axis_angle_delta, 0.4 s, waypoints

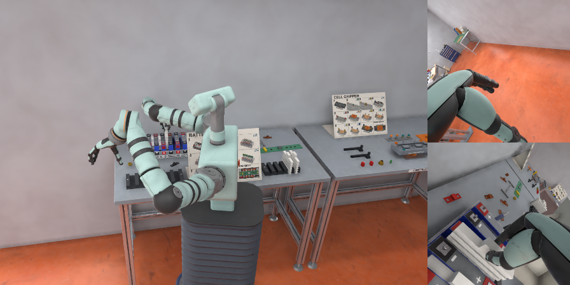R 353 -593 160, -1 6 -100, -98 -22 -1, 2, tips 12 30 104, 13 52 105, 6 38 53. L 399 300 527, 1 0 -100, -100 0 -1, 81, tips 13 10 103, 18 -89 104, 3 -90 105. Base. Camera -23 1363 1287, 3 -85 -52, -100 -6 4

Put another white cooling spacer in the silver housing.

right position: 0.0 0.1 -1.3; rotation: -0.25 -0.97 0.01 0.1; gripper: 0.0; thumb: 0.2 1.2 -0.4; index: 0.2 -1.2 -0.4; middle: 0.0 0.0 -0.1
left position: 0.0 -0.1 0.0; rotation: -0.09 0.93 0.35 0.4
base: 0.0 0.0 0.0
